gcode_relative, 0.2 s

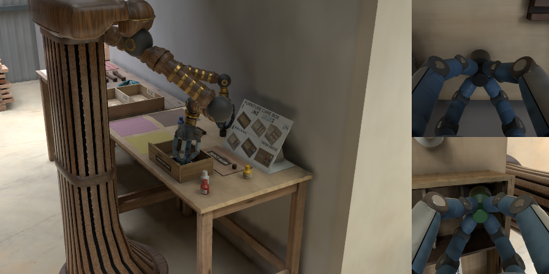R 332 -199 949, -30 -14 -94, -68 73 11, 19, tips 0 -19 178, 19 0 179, 0 19 179, -19 0 179. L 808 144 916, 0 0 -100, -71 71 0, 19, tips 0 17 179, 19 0 178, 0 -21 179, -20 0 178. Base. Camera -843 -2199 2045, 50 77 -39, 84 -54 1

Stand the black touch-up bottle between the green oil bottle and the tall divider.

T1 G91 G1 X-0.1 Y-0.4 Z-5.3 A0.0 B0.0 C0.0 S3.7
T2 G91 G1 X0.0 Y0.0 Z0.0 A0.0 B0.0 C0.0 S3.9
